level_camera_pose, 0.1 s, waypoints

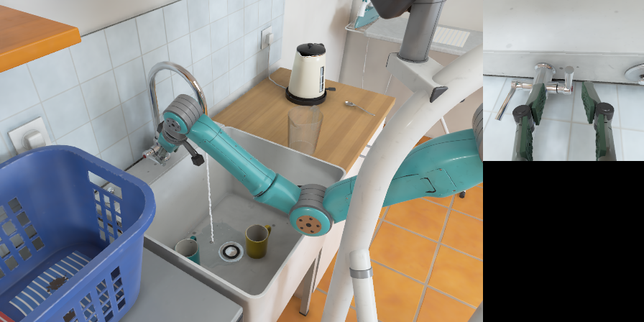R -216 665 874, -33 83 44, -62 16 -77, 46. Camera 1086, 0 62 78, 100 0 0
R446666468467583544438516423046

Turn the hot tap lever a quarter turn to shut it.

R439679474466583544439516423040
